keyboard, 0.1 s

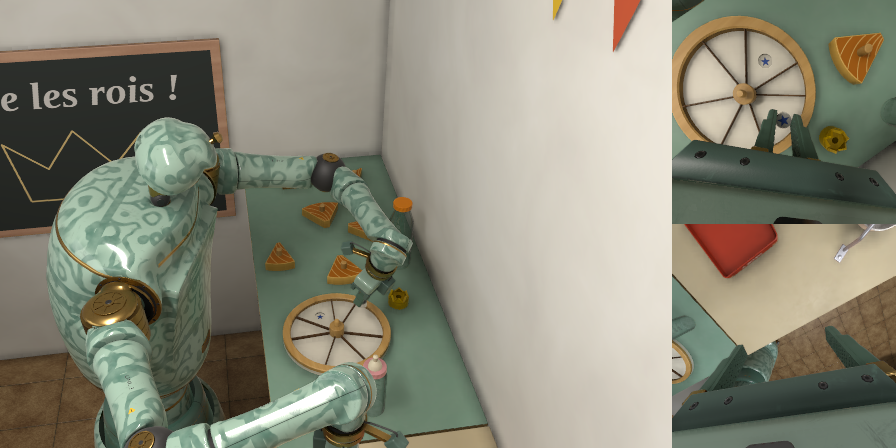R 19 1042 680, 0 100 0, -15 0 -99, 110. L 72 1202 1264, -26 94 22, 61 -2 80, 21. Base. Camera 1293, 0 61 79, 100 -1 0

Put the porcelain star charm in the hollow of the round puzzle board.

L> a14 w3 q8 x21
